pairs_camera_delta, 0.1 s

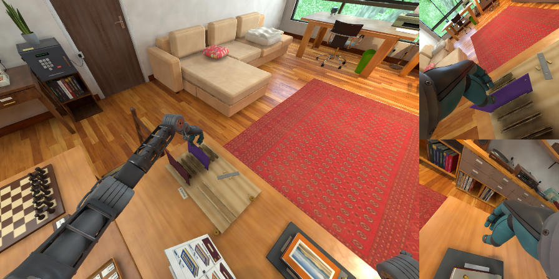R 537 517 476, 0 65 76, 53 65 -55, 20, tips 15 29 124, 23 64 125, 6 64 125, -10 40 66. L -74 22 859, -3 70 71, -73 47 -49, 20, tips 15 -29 124, 24 -64 125, 6 -64 125, -10 -40 66. Base. Camera 817, 0 -66 -75

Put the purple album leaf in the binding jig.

R: position x=+0 y=+0 z=+0 grip=+1 thumb thumb_x=+0 thumb_y=+0 thumb_z=+0 middle middle_x=+0 middle_y=+0 middle_z=+0 ring ring_x=+0 ring_y=+0 ring_z=-1 | L: position x=+0 y=+12 z=+12 rotation rx=+0.1 ry=+0.0 rz=+0.0 grip=-1 thumb thumb_x=+0 thumb_y=+0 thumb_z=+0 index index_x=+0 index_y=-1 index_z=+0 middle middle_x=+0 middle_y=+0 middle_z=+0 ring ring_x=+0 ring_y=+0 ring_z=-1
